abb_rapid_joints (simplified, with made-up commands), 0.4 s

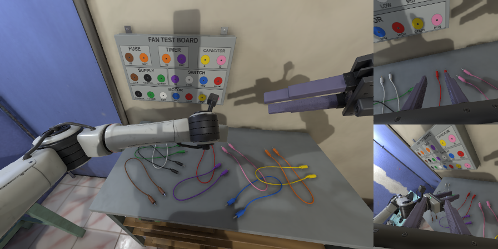R joints 87 87 -65 121 -48 53 21, 431 -201 336, 41 79 -46, 35 -60 -72, 49. L joints 75 7 -82 100 -147 89 76, 546 -70 131, 69 -13 -71, -19 -98 0, 48. Torso joints 305. Base. Head 0 40. Camera 155 0 503, 77 0 -64, 0 -100 0
T_ROB_R: MoveAbsJ [86.8,87.5,-65.2,120.6,-47.8,53.1,20.8], v10, fine, tool0;
T_ROB_R: g_MoveTo 49.1;
T_ROB_L: MoveAbsJ [75.4,7.4,-81.6,99.9,-147.2,88.9,76.2], v10, fine, tool0;
T_ROB_L: g_MoveTo 47.9;
Set_torso [304.7];
Set_base [0.0,0.0,0.0];
Set_head [0.0,40.0];

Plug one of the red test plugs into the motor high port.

T_ROB_R: MoveAbsJ [88.1,82.0,-65.0,115.2,-54.1,64.4,53.4], v100, fine, tool0;
T_ROB_L: MoveAbsJ [72.6,7.0,-84.1,95.6,-150.3,84.0,76.1], v100, fine, tool0;
T_ROB_L: g_MoveTo 31.1;
